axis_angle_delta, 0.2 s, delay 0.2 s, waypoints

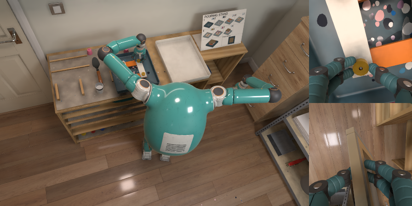R 302 -528 -14, 1 0 -100, 96 27 1, 8, tips 0 -13 144, 12 13 145, -12 11 146. L 487 262 72, -1 0 -100, -4 100 0, 22, tips 0 22 146, 12 -16 147, -12 -18 146. Base. Camera -609 282 1476, 46 -10 -88, 3 -99 13

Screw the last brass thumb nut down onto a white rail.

right position: 0.0 0.0 0.1; rotation: -0.78 -0.63 0.02 0.2; gripper: 0.0; thumb: 0.0 1.9 -0.9; index: 0.0 -1.7 -0.7; middle: 0.0 -1.4 -0.6
left position: 0.0 0.0 0.0; rotation: 0.00 0.00 -1.00 52.0; gripper: 0.3; thumb: 0.0 -1.6 -0.6; index: 0.0 1.0 -0.4; middle: 0.0 1.3 -0.4
base: 0.0 0.0 0.0
